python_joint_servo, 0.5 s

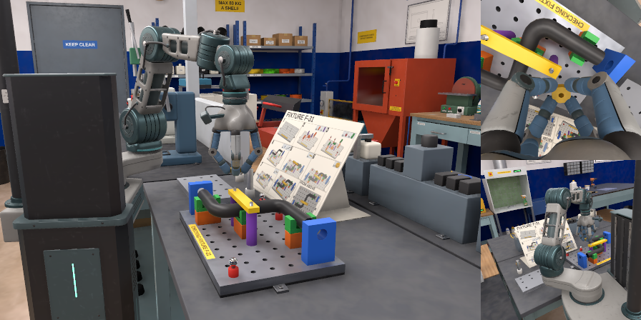R joints 42 96 19 88 -1 73 -135, -113 -381 167, 1 0 -100, 100 -4 1, 23, tips 0 -20 157, 21 0 157, 0 22 157, -21 0 157. Torso joints 580. Base. Camera -1079 -319 401, 97 -7 -22, -8 -100 -1
arm.servo_j([0.731, 1.679, 0.329, 1.540, -0.017, 1.280, -2.350])
arm.gripper.move(0.023)
arm.move_thumb(0.000, -0.020, 0.157)
arm.move_index(0.021, 0.000, 0.157)
arm.move_middle(0.000, 0.022, 0.157)
arm.move_ring(-0.021, 0.000, 0.157)
torso.move(0.580)
base.move(0.000, 0.000, 0.000)

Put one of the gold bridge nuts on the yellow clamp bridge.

arm.servo_j([0.768, 1.690, 0.384, 1.537, -0.003, 1.221, -2.429])
arm.gripper.move(0.008)
arm.move_thumb(0.000, -0.006, 0.150)
arm.move_index(-0.001, 0.000, 0.146)
arm.move_middle(0.000, 0.001, 0.146)
arm.move_ring(0.000, 0.000, 0.146)
